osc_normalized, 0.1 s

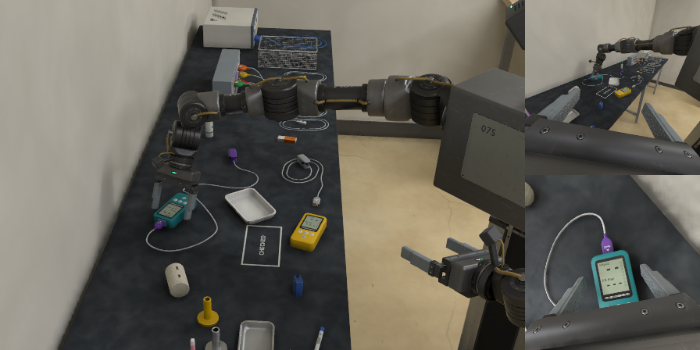R 551 -702 29, 39 15 -91, 36 -93 0, 95. L 469 48 310, -14 -97 -19, -96 18 -21, 110. Camera 1349 555 1075, -56 -63 -53, -75 66 2

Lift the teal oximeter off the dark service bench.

[0.004, 0.002, -0.012, 0.000, 0.000, 0.000, -0.73, 0.000, 0.000, 0.000, 0.000, 0.000, 0.000, -1.00]
